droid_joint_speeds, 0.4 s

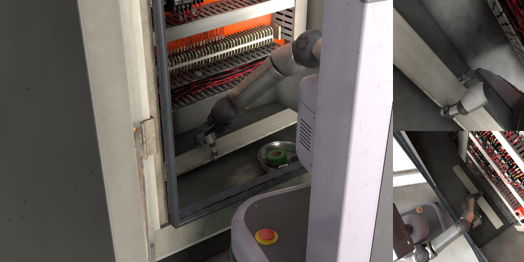R joints 94 -10 34 64 69 29 -89, 580 98 145, 1 -4 -100, 98 22 0, 68, tips 12 -1 105, 20 79 105, 5 80 105, -9 36 47. Torso joints 151. Camera -789 563 1066, 82 -26 -51, -33 -94 -4

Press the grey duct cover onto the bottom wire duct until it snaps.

[0.14, 0.04, 0.03, 0.15, 0.02, 0.03, 0.02, 0.33, 0.000, 0.000, 0.000, 0.000, 0.000, 0.000, 0.000, 0.000, 0.000, 0.000, 0.000, 0.000, 0.000]
